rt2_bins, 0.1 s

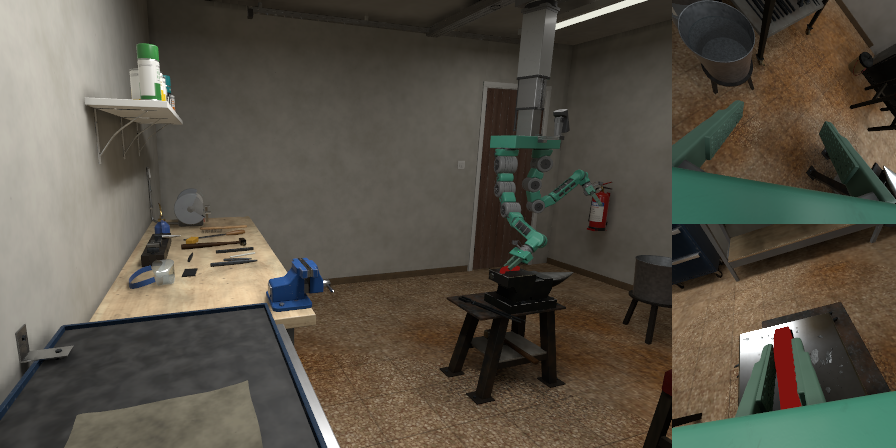R 342 -704 723, -26 -74 -62, -95 32 2, 21. L 325 484 991, 62 5 -78, 29 -94 17, 104. Base. Camera 1468 -2706 1372, -79 58 -19, 59 81 1

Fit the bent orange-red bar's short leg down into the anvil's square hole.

0 127 128 125 128 128 128 255 128 128 128 128 128 128 0 128 128 128
